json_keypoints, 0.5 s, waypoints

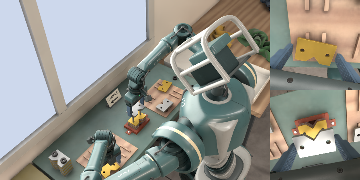R 402 -1 116, 3 3 -100, 0 100 3, 82. L 336 280 29, 0 0 -100, -19 -98 0, 95. Base. Camera -247 761 1220, 46 -54 -70, -79 -62 -4
{"right": {"points": [397.7, -5.1, 235.7, 401.8, -52.0, 114.1, 401.7, 50.0, 117.6]}, "left": {"points": [336.2, 279.4, 149.4, 324.8, 223.6, 29.1, 347.1, 336.2, 29.6]}, "base": [0.0, 0.0, 0.000]}

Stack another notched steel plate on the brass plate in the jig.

{"right": {"points": [392.6, -6.6, 222.3, 397.6, -48.0, 100.6, 397.5, 44.3, 104.3]}, "left": {"points": [335.9, 279.4, 146.4, 324.8, 223.6, 26.1, 347.0, 336.2, 26.6]}}
